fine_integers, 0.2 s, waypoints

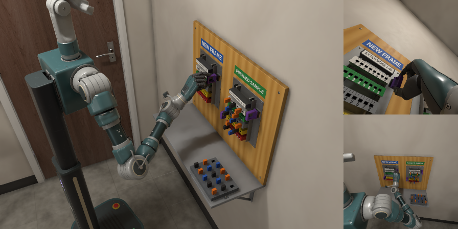R 554 -259 1230, 98 -21 -4, 4 0 100, 20, tips 15 23 124, 15 70 126, 7 45 63, -10 43 56, -22 42 51. Base. Camera -281 -1131 1974, 46 64 -62, 80 -60 -3
55421,-25945,123043,13347,10819,10279,1963,1480,2288,12439,1460,7036,12550,661,4466,6267,-998,4317,5577,-2199,4189,5051,0,0,0

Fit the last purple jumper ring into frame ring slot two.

55834,-26102,123061,13357,10825,10278,462,1598,4063,12036,1705,5291,12129,662,4468,6258,-1009,4338,5565,-2163,4191,5042,7,0,0
